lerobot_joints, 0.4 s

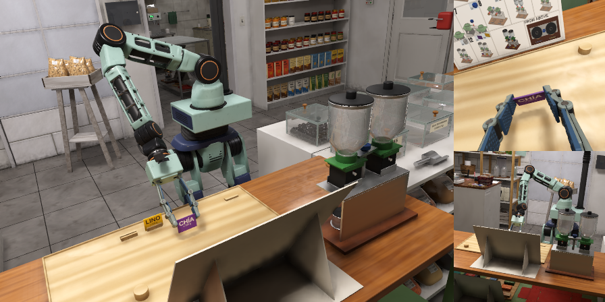R joints 97 63 46 121 -36 -10 -40, 449 -324 80, 74 0 -67, -1 -100 -1, 56. Torso joints 439. Base. Camera 1256 -618 647, -80 45 -41, 52 85 -8
{"j1.pos": 97.5, "j2.pos": 63.4, "j3.pos": 46.0, "j4.pos": 121.4, "j5.pos": -36.5, "j6.pos": -10.3, "j7.pos": -40.0, "grip.pos": 41, "t1.pos": 439.0, "forward.pos": 0.0, "left.pos": 0.0, "turn_left.pos": 0.0}

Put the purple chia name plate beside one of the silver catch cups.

{"j1.pos": 76.6, "j2.pos": 58.6, "j3.pos": 39.2, "j4.pos": 128.0, "j5.pos": -20.8, "j6.pos": -28.4, "j7.pos": -39.6, "grip.pos": 34, "t1.pos": 438.0, "forward.pos": 0.0, "left.pos": 0.1, "turn_left.pos": 0.0}
